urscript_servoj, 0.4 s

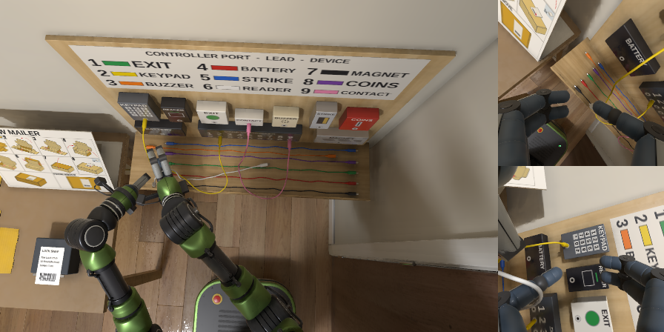R joints -45 25 96 -6 -78 22, 625 241 327, 88 45 -14, 20 -9 98, 48, tips 0 -33 130, 12 32 131, -12 32 131. L joints 23 1 123 44 -81 113, 550 323 218, 45 5 -89, 63 -72 28, 30, tips 0 24 130, 12 -23 130, -12 -23 131. Torso joints 691. Base. Camera 394 -37 1268, 22 3 -98, 5 -100 -2
servoj([-0.7792, 0.4284, 1.6726, -0.1079, -1.3599, 0.3793]) # right
rq_move(158) # right
set_thumb([0.000, -0.033, 0.130]) # right
set_index([0.012, 0.032, 0.131]) # right
set_middle([-0.012, 0.032, 0.131]) # right
servoj([0.4097, 0.0203, 2.1419, 0.7725, -1.4162, 1.9738]) # left
rq_move(195) # left
set_thumb([0.000, 0.024, 0.130]) # left
set_index([0.012, -0.023, 0.130]) # left
set_middle([-0.012, -0.023, 0.131]) # left
set_torso([0.691])
set_base([0.000, 0.000, 0.0000])

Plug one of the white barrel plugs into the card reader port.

servoj([-0.7786, 0.4299, 1.6700, -0.1074, -1.3599, 0.3792]) # right
set_thumb([0.000, -0.034, 0.130]) # right
servoj([0.4045, -0.2420, 2.2111, 0.9062, -1.2559, 1.2963]) # left
set_thumb([0.000, 0.024, 0.129]) # left
set_middle([-0.012, -0.022, 0.131]) # left
